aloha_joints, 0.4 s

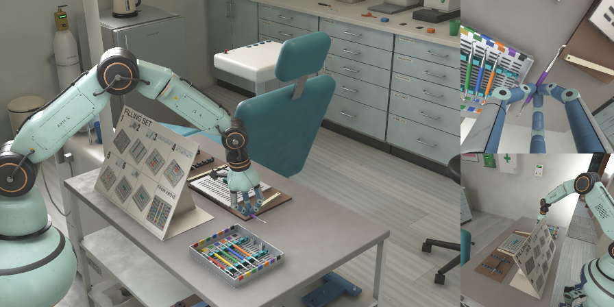R joints 31 40 86 8 41 -35, 520 -305 83, 15 -4 -99, 99 -3 15, 3, tips 0 -11 146, 7 6 145, -7 6 144. Torso joints 305. Base. Camera -466 -1467 1015, 56 70 -44, 77 -63 -3
[0.540, 0.706, 1.494, 0.142, 0.715, -0.605, 0.02, 0.000, -0.011, 0.146, 0.007, 0.006, 0.145, -0.007, 0.006, 0.144, 0.305, 0.000, 0.000, 0.000]

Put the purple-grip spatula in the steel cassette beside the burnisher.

[0.665, 0.787, 1.404, 0.103, 0.846, -0.699, 0.00, 0.000, -0.008, 0.144, 0.005, 0.003, 0.143, -0.004, 0.003, 0.142, 0.305, 0.000, 0.000, 0.000]
